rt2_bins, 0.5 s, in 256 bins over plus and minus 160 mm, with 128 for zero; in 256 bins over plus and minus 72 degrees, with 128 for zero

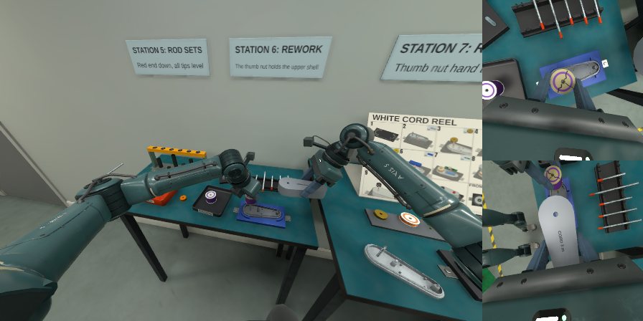R 542 -95 171, -1 44 -90, 100 2 0, 52. L 538 76 103, 39 -21 -90, -49 -87 -1, 43. Base. Camera 116 19 530, 82 18 -55, 21 -98 0

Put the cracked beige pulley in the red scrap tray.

0 128 128 128 128 128 128 139 130 160 140 127 133 141 177 128 128 128
